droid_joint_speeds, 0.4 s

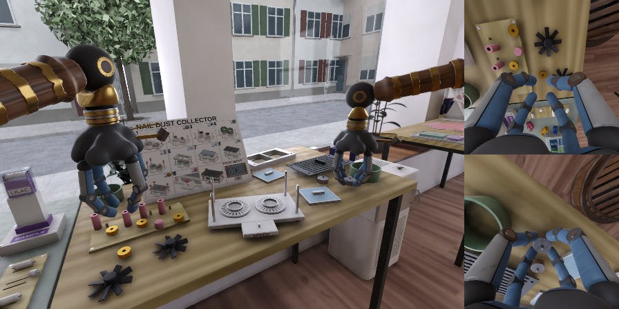R joints 99 66 -121 117 54 -77 -45, 415 -480 36, -1 0 -100, 27 96 0, 33, tips 0 -24 179, 26 0 179, 0 28 179, -27 0 179. L joints 67 47 -98 123 49 -106 87, 516 222 136, -1 1 -100, -83 -56 0, 36, tips 0 27 179, 28 0 179, 0 -28 179, -28 0 179. Torso joints 481. Base. Camera 8 219 378, 83 -47 -31, -51 -86 -6

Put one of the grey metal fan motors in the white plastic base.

[-0.08, -0.04, 0.00, 0.37, -0.08, -0.25, 0.39, 0.91, 0.000, 0.000, 0.000, 0.000, 0.000, 0.000, 0.000, 0.000, 0.000, 0.000, 0.000, 0.000, 0.00, 0.00, 0.00, 0.00, 0.00, 0.00, 0.00, 0.81, 0.000, 0.000, 0.000, 0.000, 0.000, 0.000, 0.000, 0.000, 0.000, 0.000, 0.000, 0.000, 0.000, 0.000, 0.000, 0.000]
